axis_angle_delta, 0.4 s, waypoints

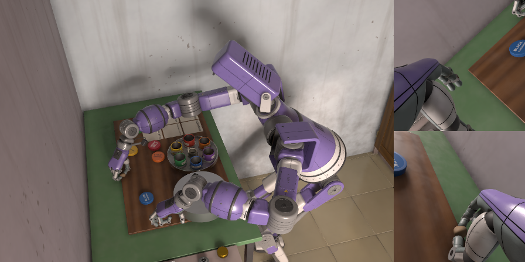R 728 -60 8, 1 0 -100, 71 71 0, 7, tips 18 30 107, 18 60 109, 6 44 68, -10 40 60. L 559 301 117, 0 0 -100, -99 17 0, 79, tips 15 1 125, 24 -93 126, 6 -94 126, -10 -40 66. Base. Camera 572 1262 1396, -10 -74 -67, -98 18 -5

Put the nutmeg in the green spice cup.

right position: -0.8 0.0 2.0; gripper: 0.0; thumb: -0.1 0.1 -0.2; index: 0.2 -0.8 -0.3; middle: 0.0 0.0 -0.5; ring: 0.0 0.1 -0.3
left position: 0.0 0.0 0.0; gripper: 7.9; thumb: 0.0 0.0 0.0; index: 0.0 0.0 0.0; middle: 0.0 0.0 0.0; ring: 0.0 0.0 0.0
base: 0.0 0.0 0.0
